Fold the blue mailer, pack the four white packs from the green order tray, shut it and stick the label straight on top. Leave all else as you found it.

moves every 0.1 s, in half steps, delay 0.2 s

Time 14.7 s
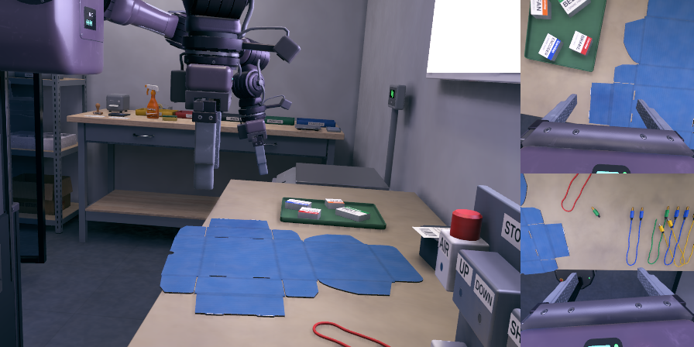C511 R485532404500600500502500400110e415442391 L505563578522597501504500400110e443476632

R487514489502512498500e492506497
R485520489502512496500e486516495
R483526491504514496500e482524493
R484530497506516496500
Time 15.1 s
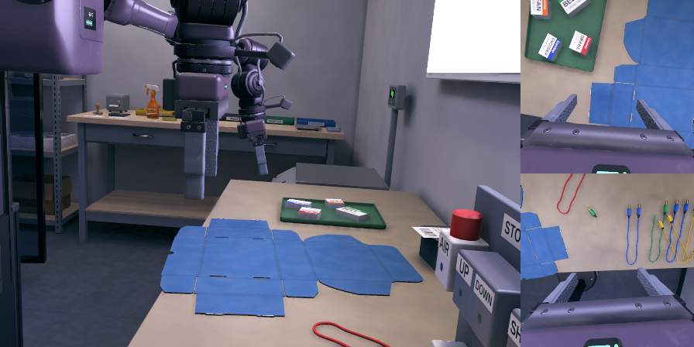C511 R483535402501600501495502400110e412446390 L505563578522597501504500400110e443476632

R486534503506516498500
R485540511506514498500e492540495
R488546521508514499500e488552493
R495548534508512497500e496560496 Le504494496
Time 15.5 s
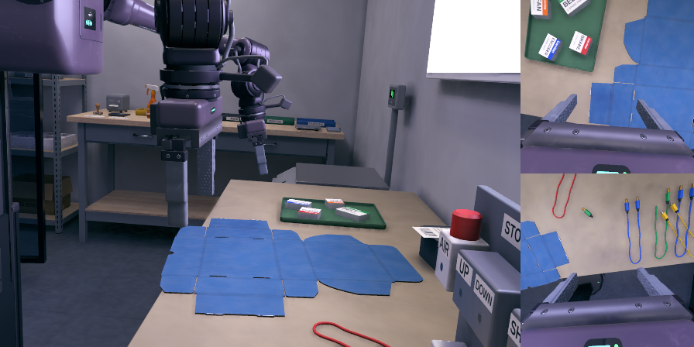C511 R481542401504600506484506402110e408452388 L505562578523597501504500400110e443476632

R501548544508510499500
R510548559510506499500
R513548567510504499500e523568508
R520542576508502499500e529554510
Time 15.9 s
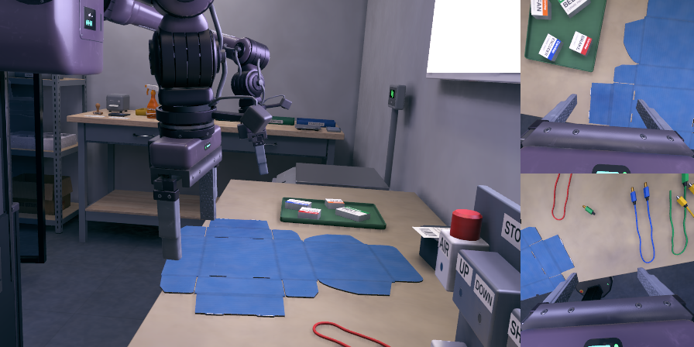C511 R481553407506599512474513404110e407463387 L505562578523597501504500400110e444475632

R528536584506498496500e541552515
R529530590504496496500e549550520
R531522591500492496500e557540522
R533516589498490496500e562532525
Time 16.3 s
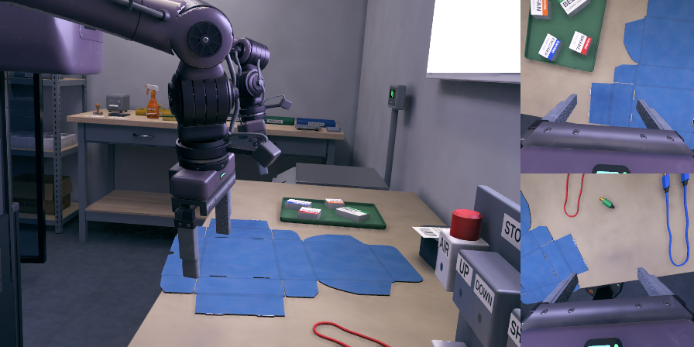C511 R486563424507598518474519406110e413476389 L505562578522597501504500400110e444475632

R534510585498490496500e566524529
R532504579496488494500e562514529
R531498572493486491500e562506531
R529494564491486491500e562498531
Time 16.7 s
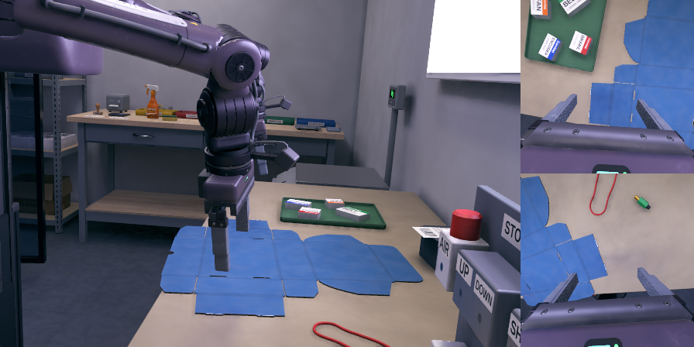C511 R494568443508598518480520404110e426483394 L505563578522597501504500400110e443475632

R530490554491488491500e560494533
R529488546489488491500e554490530
R525488538489488491500e548484528
R522488530489490491500e542484527
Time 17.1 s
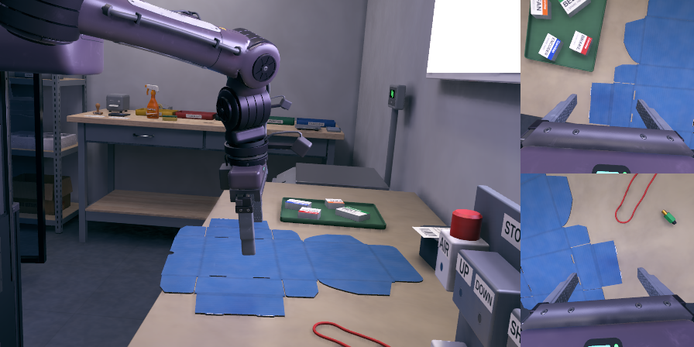C511 R501567458513598513492514401110e438482401 L505563578522597501504500400110e443475632

R518488521489492491500e536484525
R517488515491492491500e531482520
R513488511492494493500e525486518
R509490509494496496500e519492515
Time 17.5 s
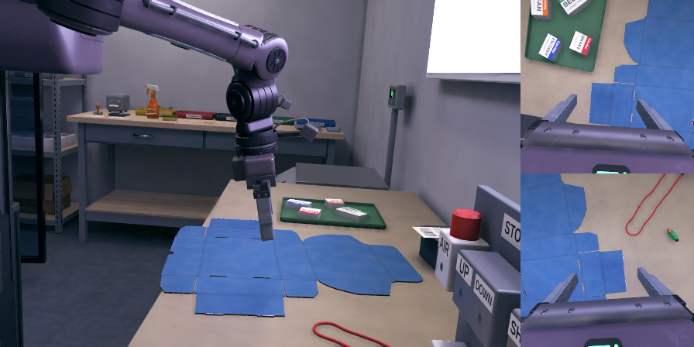C511 R507565465519598505500505400110e447479406 L505563578522597501504500400110e443475632

R506494504496498498500e513496511
R502496500498500498500e508498507
R498498500e506496504
Re504500504
